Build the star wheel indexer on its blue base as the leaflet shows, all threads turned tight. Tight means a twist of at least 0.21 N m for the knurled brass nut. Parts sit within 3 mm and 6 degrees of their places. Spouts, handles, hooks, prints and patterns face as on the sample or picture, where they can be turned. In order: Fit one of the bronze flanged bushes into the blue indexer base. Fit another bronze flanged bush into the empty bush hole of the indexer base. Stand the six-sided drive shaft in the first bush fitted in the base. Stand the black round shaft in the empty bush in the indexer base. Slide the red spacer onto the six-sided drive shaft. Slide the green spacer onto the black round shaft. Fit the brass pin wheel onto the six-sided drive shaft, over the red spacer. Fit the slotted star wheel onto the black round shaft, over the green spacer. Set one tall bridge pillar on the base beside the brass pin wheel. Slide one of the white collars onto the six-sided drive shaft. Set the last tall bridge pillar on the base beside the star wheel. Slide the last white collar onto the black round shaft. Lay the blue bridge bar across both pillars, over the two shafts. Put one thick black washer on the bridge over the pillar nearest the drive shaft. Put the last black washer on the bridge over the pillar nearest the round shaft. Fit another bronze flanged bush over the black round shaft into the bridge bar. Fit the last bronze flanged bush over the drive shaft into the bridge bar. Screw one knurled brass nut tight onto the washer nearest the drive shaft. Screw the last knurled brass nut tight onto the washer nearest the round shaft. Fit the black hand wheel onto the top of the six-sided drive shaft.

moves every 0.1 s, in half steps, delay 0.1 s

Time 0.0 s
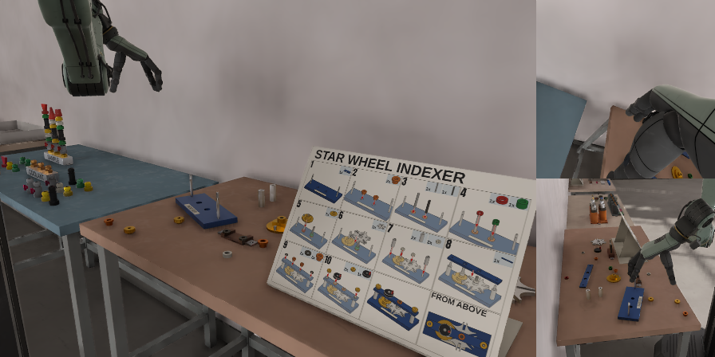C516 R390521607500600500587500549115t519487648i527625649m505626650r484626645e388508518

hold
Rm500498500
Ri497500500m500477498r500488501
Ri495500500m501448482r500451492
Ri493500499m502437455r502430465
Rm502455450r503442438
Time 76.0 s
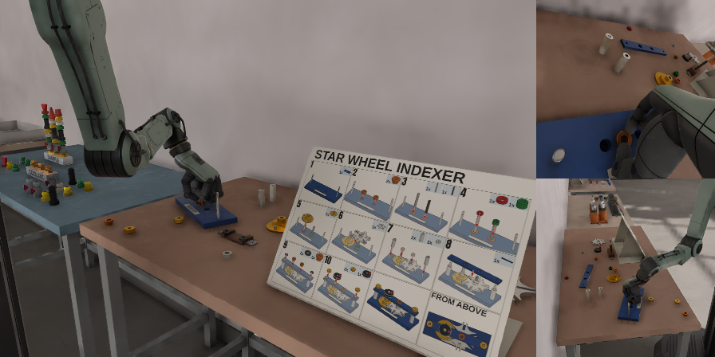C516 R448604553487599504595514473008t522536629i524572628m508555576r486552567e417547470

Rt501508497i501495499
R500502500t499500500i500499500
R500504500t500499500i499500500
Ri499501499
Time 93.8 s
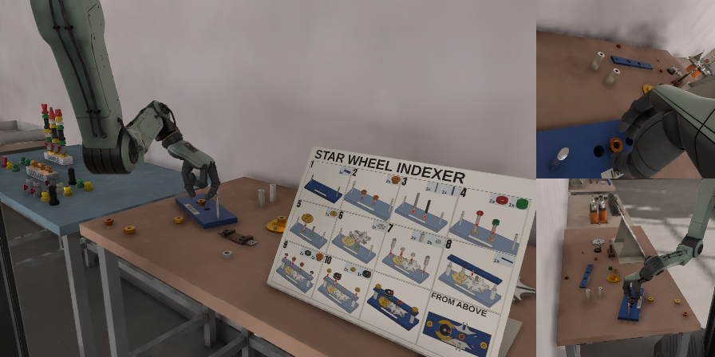C516 R448596554500600500596500472033t519530648i530583650m509582650r487548580e415546473

hold
hold
R500500500
R500502500
hold
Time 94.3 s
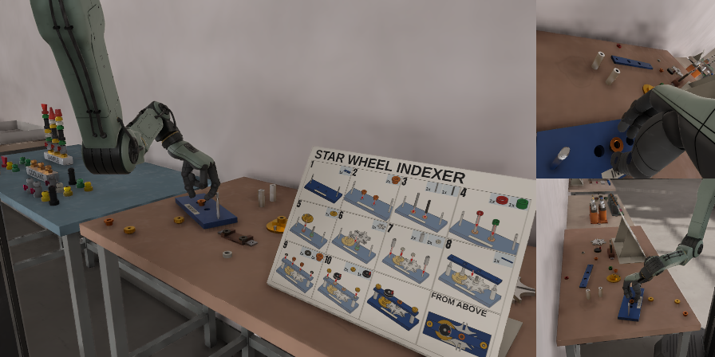C516 R448596554500600500596500472033t519530648i530583650m509582650r487548580e415546473

hold
hold
R500502500
hold
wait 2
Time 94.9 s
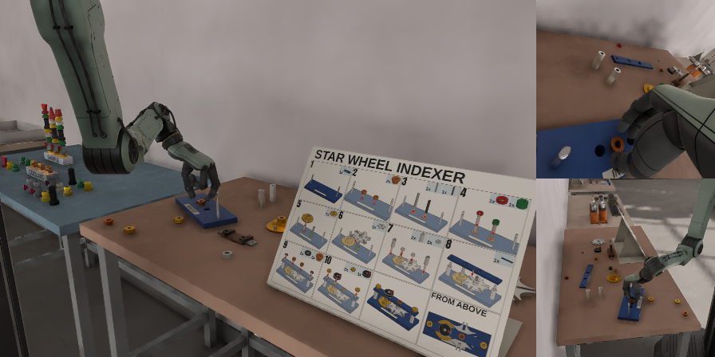C516 R448597554500600500596500472033t519530648i530583650m509582650r487548580e415546473

R500502500
hold
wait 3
R500510500
R502518501
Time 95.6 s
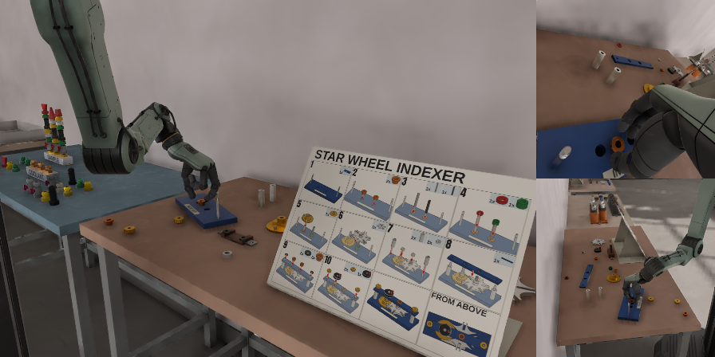C516 R448597554500600500596500472033t519530648i530583650m509582650r487548580e415546473

R502518501
R501512503
R500506500
hold
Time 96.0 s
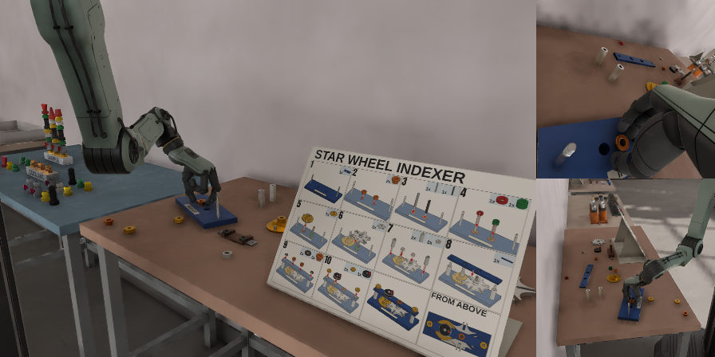C516 R448601555500600500596500472033t519530648i530583650m509582650r487548580e415546473

hold
R500500500
Rt500501500i500499500m500499500
Rt500505500i500496500m500495500
hold
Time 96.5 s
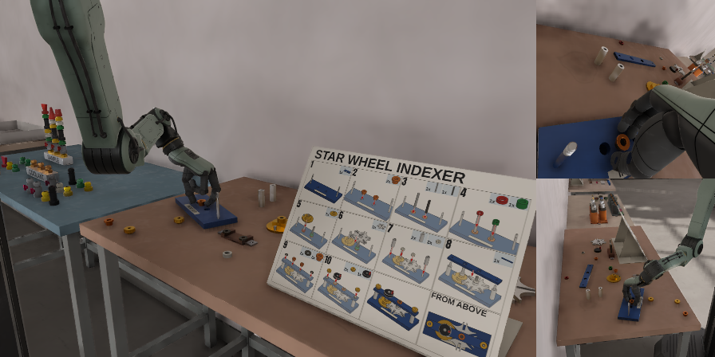C516 R448601555500600500596500472032t519531648i530582650m509582650r487548580e415546473

Rt500504500i500495500m500495500
Rt500503500i500495500m500495500
Rt500503500i500495500m500495500
Rt500503500i500495500m500495500
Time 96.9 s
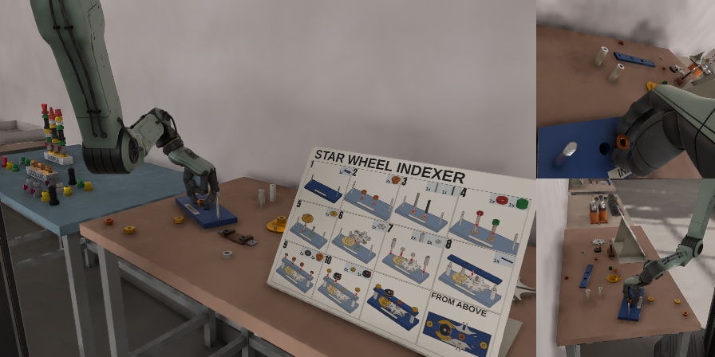C516 R448601555500600500596500472021t520536649i530576650m509575650r487548580e415546473

Rt500499500i500495500m500501500
Rt500505499i500499499m499498499
Rt501513496i499496498m499495497r500500497
Rt502516496i499496498m499493497r500500496
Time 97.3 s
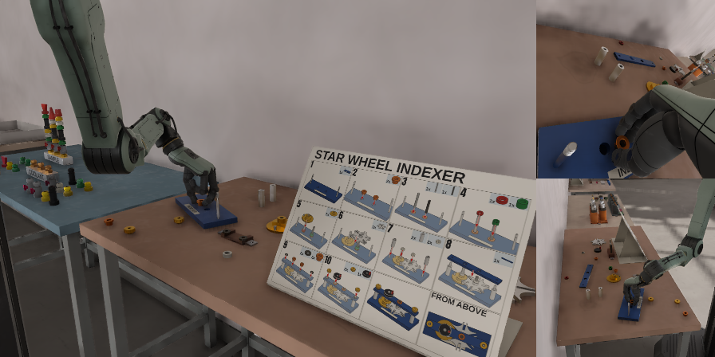C516 R448601555500600500596500472019t519536649i531573650m508574650r487548580e415546473

Ri499494498
Rt501513497i499493498r500500496
hold
Rr500500497
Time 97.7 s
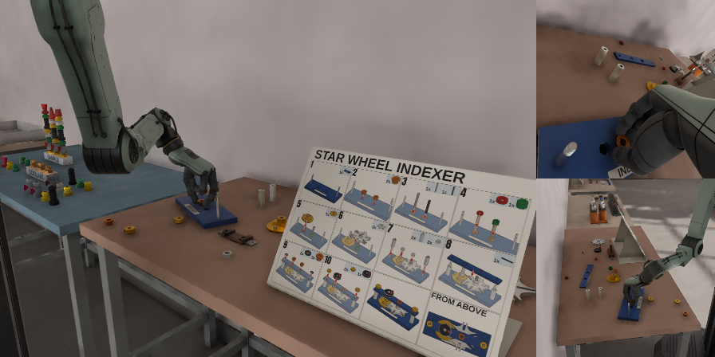C516 R448601555500600500596500472017t520538648i531574650m508573649r487548574e415546473

Rr500501497
hold
Rr500501497
hold
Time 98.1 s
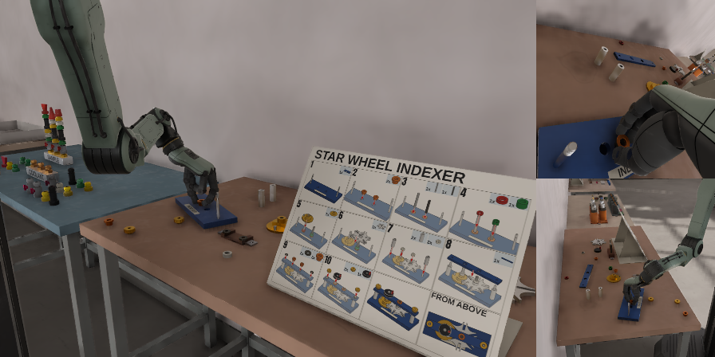C516 R448601555500600500596500472017t520538648i531574650m508573649r487549571e415546473

Rt500512496r500501497
hold
hold
Rr500501499
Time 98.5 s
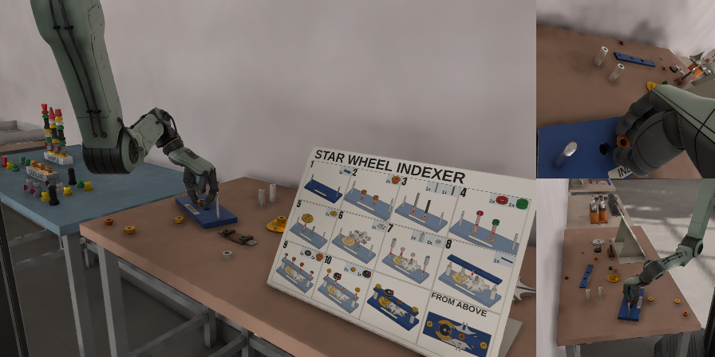C516 R448601555500600500596500472017t520538648i531574650m508573649r487550568e415546473

hold
hold
R499496497504500498500t501518495i499490497m500491497
R498492499509500497500t501520494m500490497
R494494501515500495500i498489496m500490496
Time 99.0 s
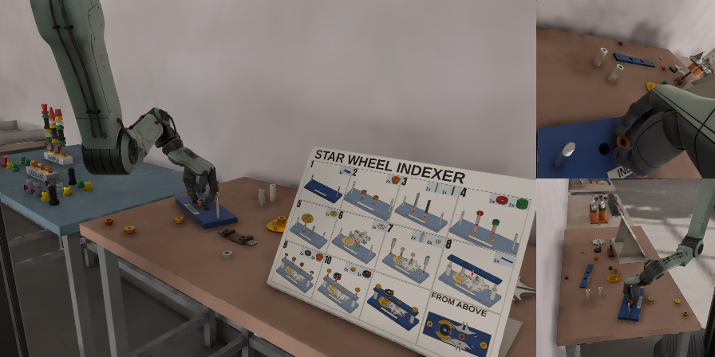C516 R448601554501600502596500472016t519538648i531573650m508573650r487551567e415547472

R491494506523500494500t502520494
R487498508526500493500
R485502512526500493500
R487504516520500494500
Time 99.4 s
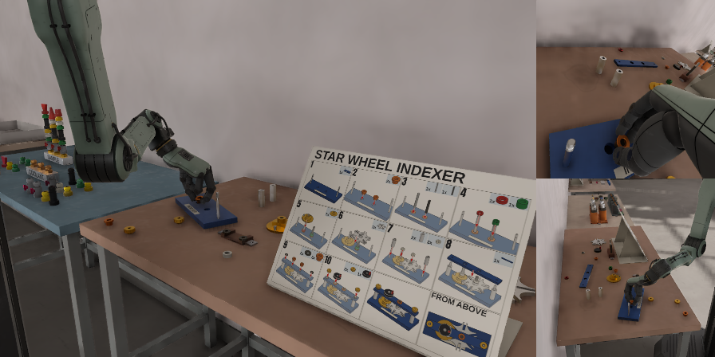C516 R446600557505598519596500472016t519538648i531573649m508573650r487551567e414549465

R493504517515500495500
R498506511
R499506502503500499500
hold
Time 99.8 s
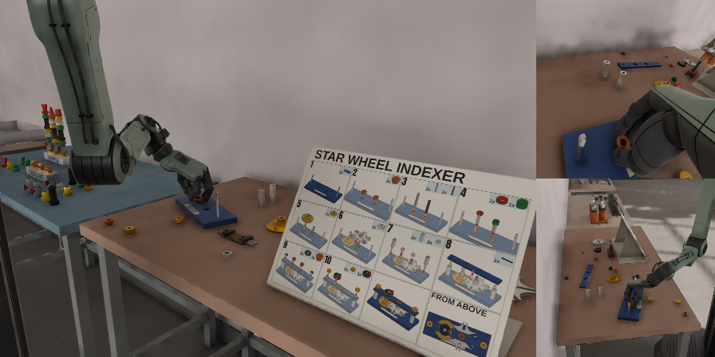C516 R445601560508596528596500472016t519538648i531572649m508573649r487551567e413549463

hold
R500502500t503523492m499490496
hold
Rt503524492i498489497m500489496
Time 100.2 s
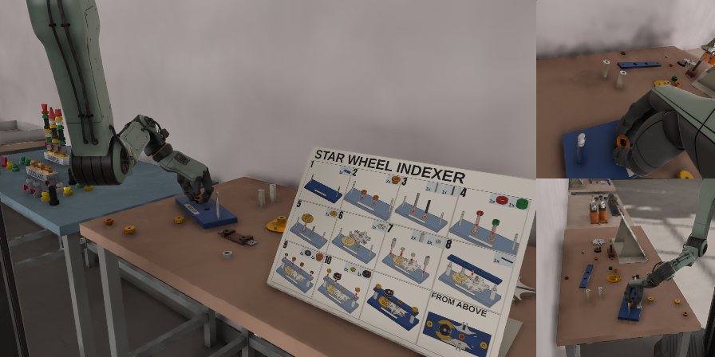C516 R445601560508596528596500472015t519538648i531573649m507573649r487551567e413549462

Rt503527491i498487496m500487495
Rt503530489i498485495m500486494
R502498497493500503500
R504494491485500505500
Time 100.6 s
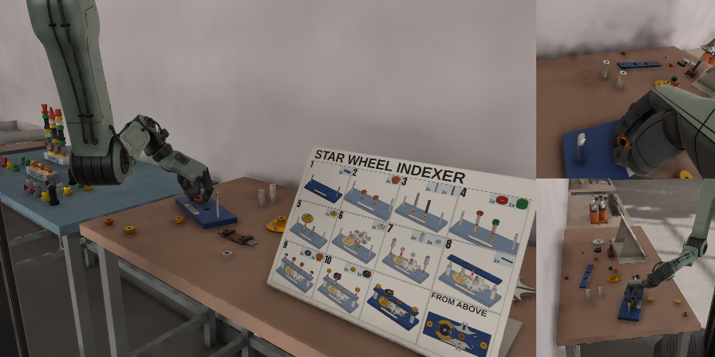C516 R445601559508596527596500472015t519538648i531573650m508573649r487551567e413549462

R509494489477500506500
R514498490471500507500
R513500494470500509500
R511504498476500508500
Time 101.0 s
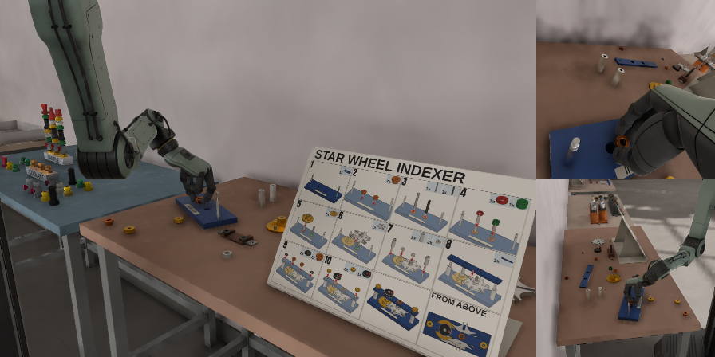C516 R447600556503599510596500472015t519538648i532572650m509573650r487551567e414548468

R507504500485500505500
R503504499
hold
hold
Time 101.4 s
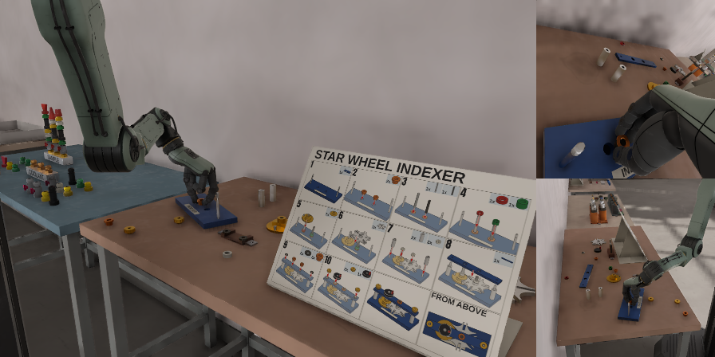C516 R448601556500600500596500472015t519538648i532572650m509573650r487551567e415546474

hold
Rt504530489
Rt503523492i497489496m499489495
Rt501508498i499496499m500496499
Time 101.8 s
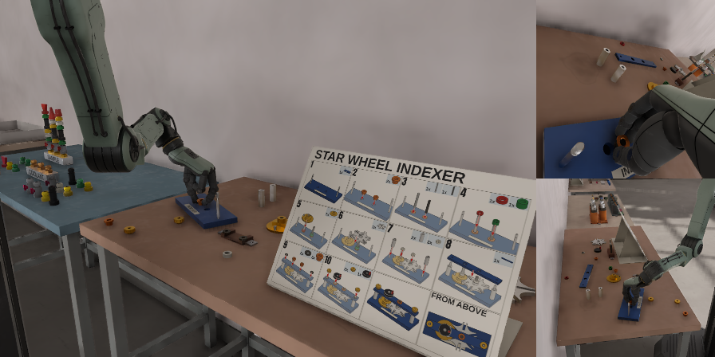C516 R448601556500600500596500472015t519538648i531572650m509573650r487551567e415546474

Rt500499500i501500500m500501500
Ri500501500
Ri500501500m500501500
Rt500500499i500501500m500501500
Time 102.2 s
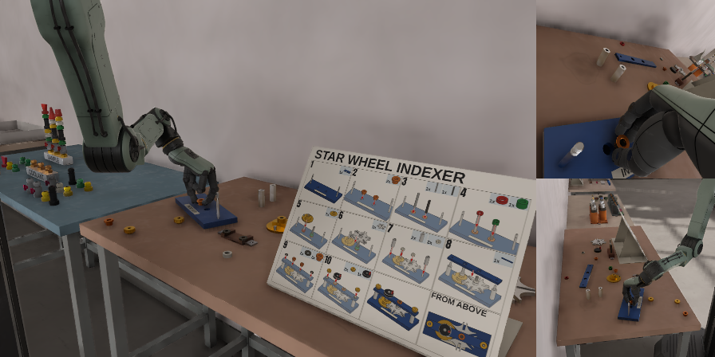C516 R448601556500600500596500472019t519536649i532574650m509575650r487551567e415546474

Rt500498500i500503500m500503500
Rt500497500i500504500m500504500
Rt500497500
Rt500499500r500498505
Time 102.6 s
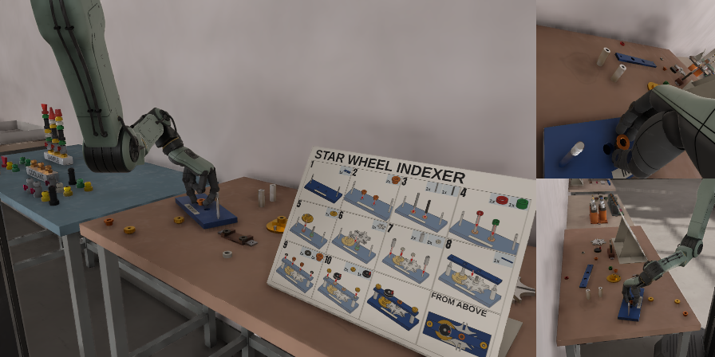C516 R448601556500600500596500472025t519534648i532577650m509578650r487551567e415546474

Ri499501500r500499506
Rr500499506
Rr500499507
Rr500499506
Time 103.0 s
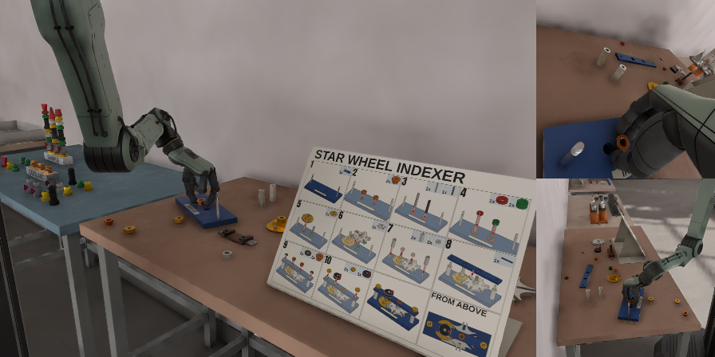C516 R448601556500600500596500472027t519533648i531579650m509579650r487549575e415546474

hold
Rr500500502
R500496500
R498492499
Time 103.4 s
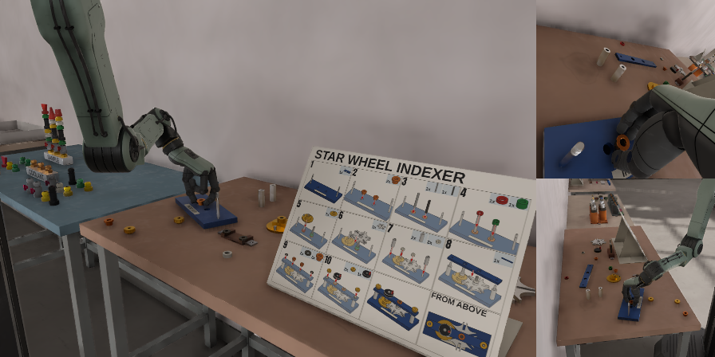C516 R448601556500600500596500472027t519533648i531579650m509579650r487549579e415546474

hold
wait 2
Rt500503500i500496500m499496500
Rt500505500i500495500m499495500
Ri500495500m500495500
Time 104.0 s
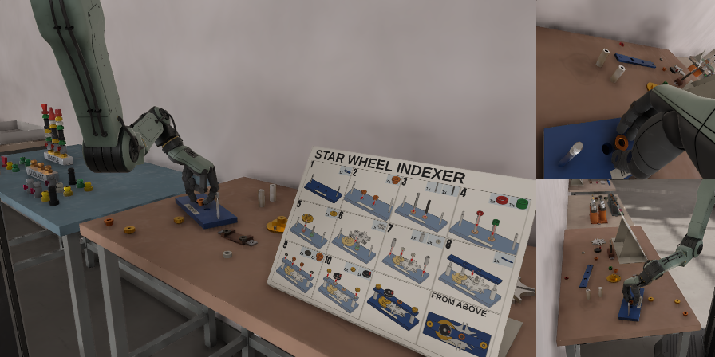C516 R448600556500600500596500472023t519535648i531577650m508577650r487549579e415546474

Rt500504500i500494500m500495500
Rt501500500i500499500m500499500
Rt501511497i499495498m500496498r500500499
Rt502521493i498491496m499492495r500500496
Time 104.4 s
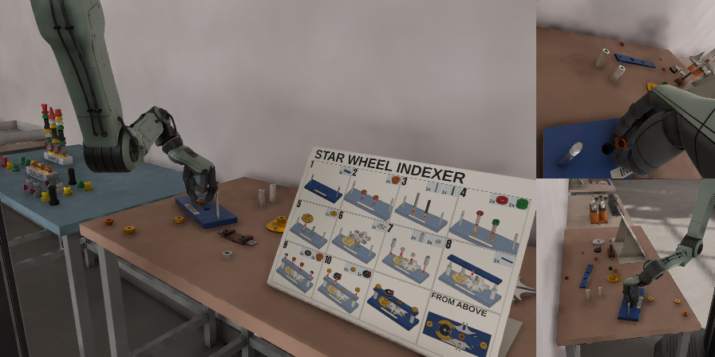C516 R448600556500600500596500472019t519535649i531573651m508573650r487549579e415546474

Rt503528490i498487495m499488494
Rr500500496
R501504498t503522492i498489496r500500497
Rt503520492i498490496m500492497r500500497
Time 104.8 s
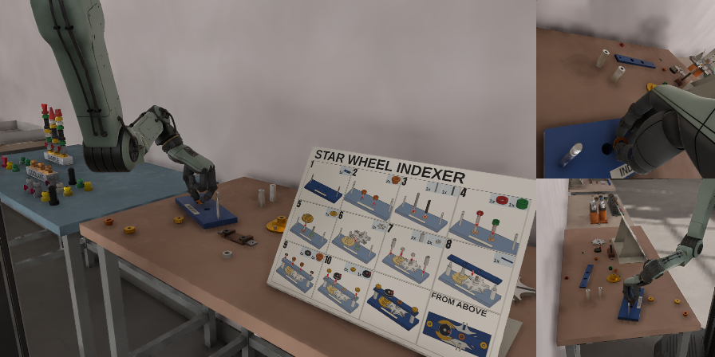C516 R448600556500600501596500472005t519545646i531569648m507568647r487549575e415546474

Ri498490497r500501497
hold
Rt503521492r500501497
hold
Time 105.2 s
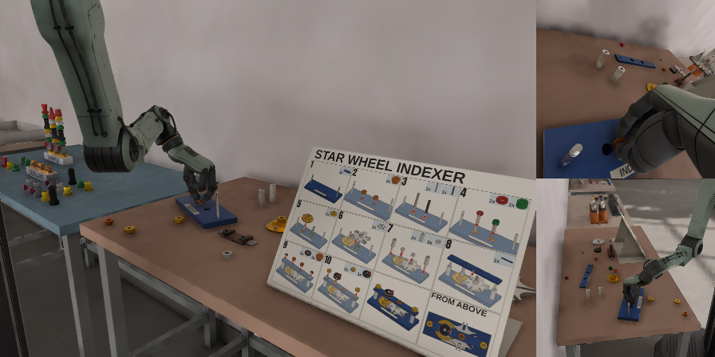C516 R448600556500600501596500472004t519545647i531569649m508568647r487550571e415546474

R500500500r500501497
hold
hold
hold
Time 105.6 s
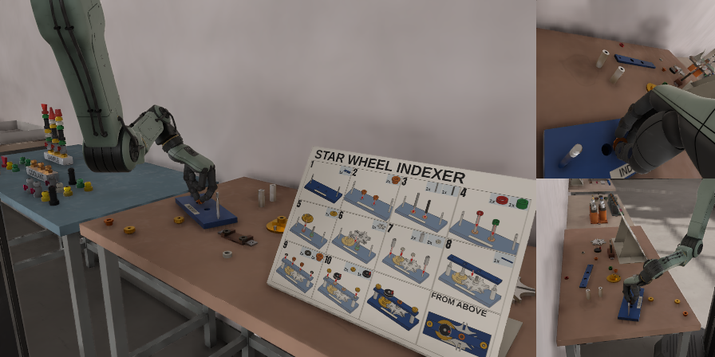C516 R448599556500600500596500472004t519545647i531568649m508568647r487551568e415546474

R500500500
hold
hold
hold
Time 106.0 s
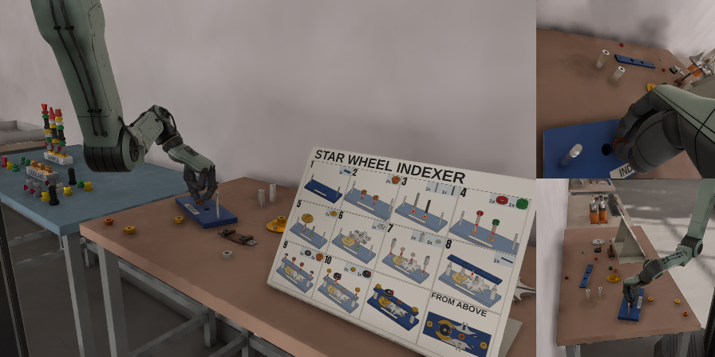C516 R448599556500600500596500472004t518545647i531568649m508568647r487551568e415546474

Rt503515495i498493498m500495498r500501500
R501504498t501504499i499498500m500498500r500501500
R501506498t500499500i500501500m500501500r500499500
Rr500499500
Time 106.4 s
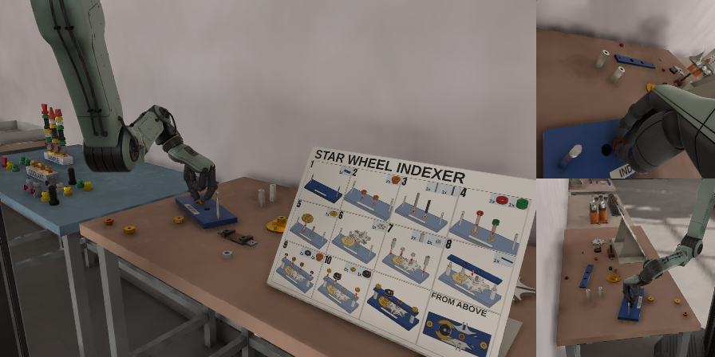C516 R448599556500600500596500472005t518544647i530568649m508568648r487552568e415546474

Rt500499500i500501500m500501500
Rt500499500i500501500m500501500
Rt500497500i500504500m500504500
Rt501492500i500508500m500509501r500499504
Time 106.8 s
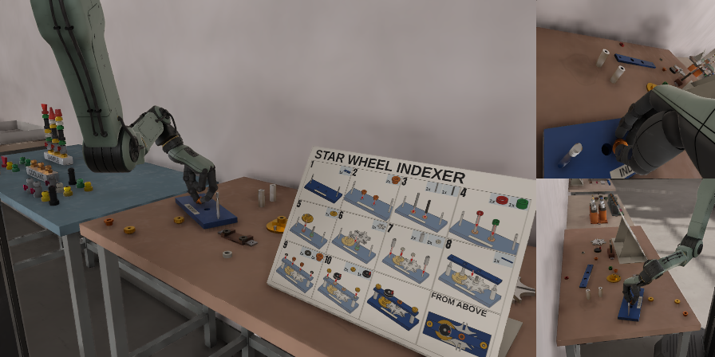C516 R448600556500600500596500472008t518542647i531570649m508570647r487551568e415546474

Rt501488501i500509501m500509502r500499506
Rt501492502i500507501m500507502r500498508
Rr500499507
Rr500499505
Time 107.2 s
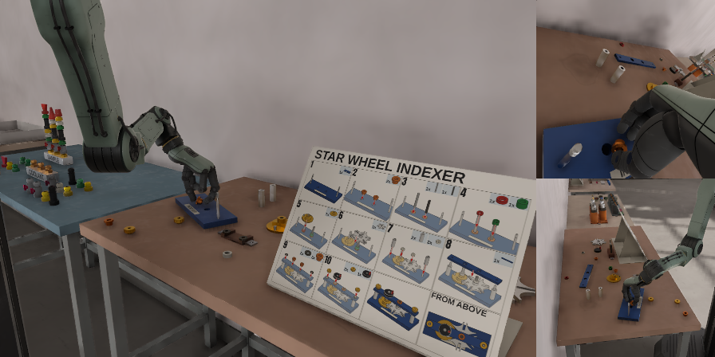C516 R448600556500600500596500472029t519531648i531580650m508580649r487549575e415546474

Ri500501500r500500503
hold
Rm501501500
hold
Rm500501500
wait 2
R501496498
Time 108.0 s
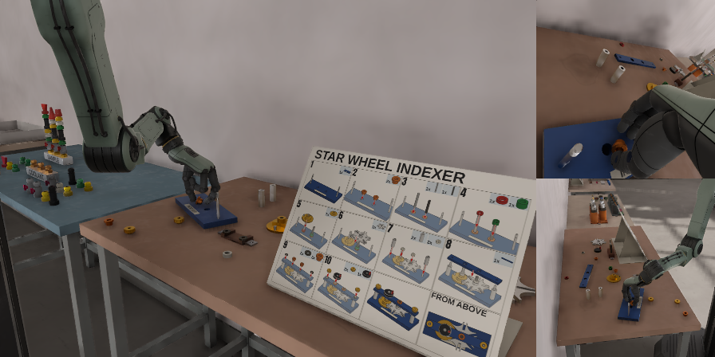C516 R448600556500600500596500472031t519531649i531581650m508581650r487548579e415546474

R503492495
R508490496
R508494498
R508496498
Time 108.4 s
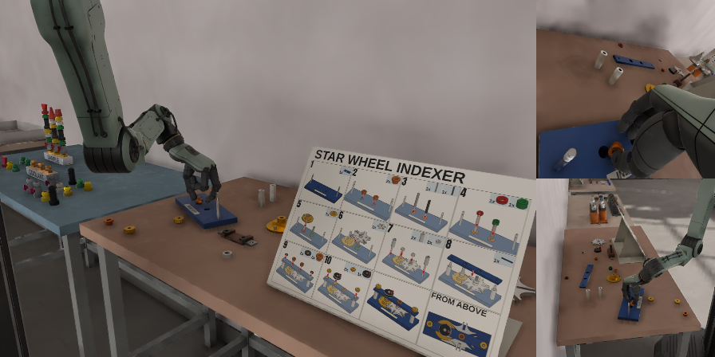C516 R449598555500600500596500472031t519531649i531581650m508581650r487548579e415546474

R508498498
R508500498
R507500500
R507500500
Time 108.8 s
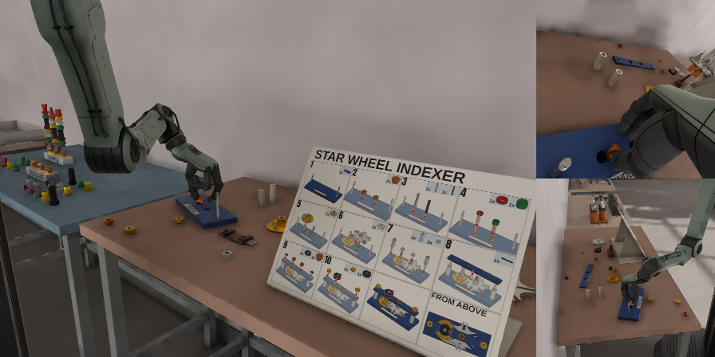C516 R451598555500600500596500472031t519531649i531581650m508581650r487548579e416546473

R507500500
R506498499
R507498497
R507500497
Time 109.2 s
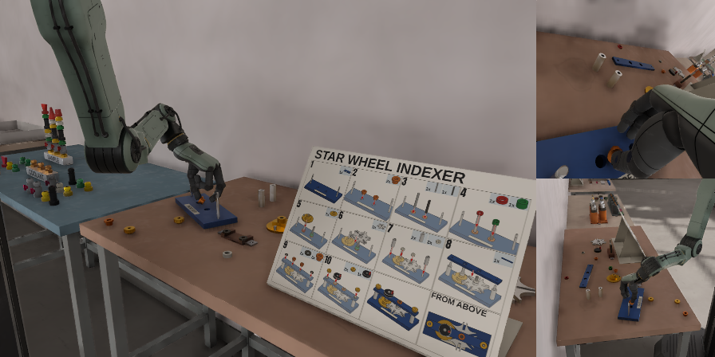C516 R452598555500600500596500472031t519531649i531581650m508581650r487548579e416546474

R506500499
R507500500
R507498500
R506498499
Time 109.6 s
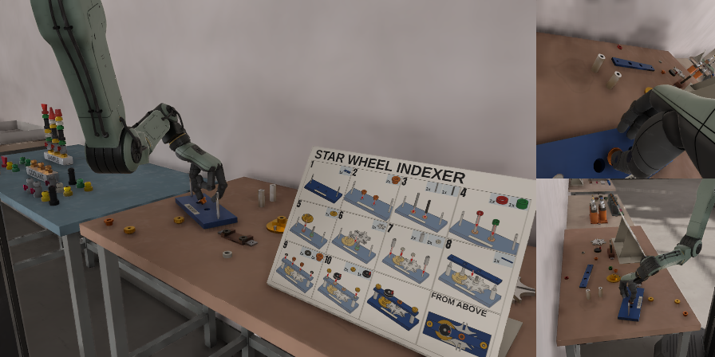C516 R454598555500600500596500472031t519531649i531581650m508581650r487548579e416546473

hold
R503500499
hold
hold
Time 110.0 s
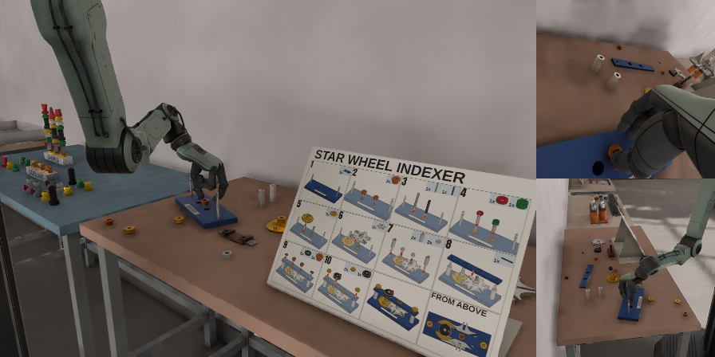C516 R454598555500600500596500472031t519531649i531581650m508581650r487548579e417546473

hold
R498498499500496500500t500498500i500502500m500501500
R498498499500490500500
R498496499500482500500
R498494499500476500500
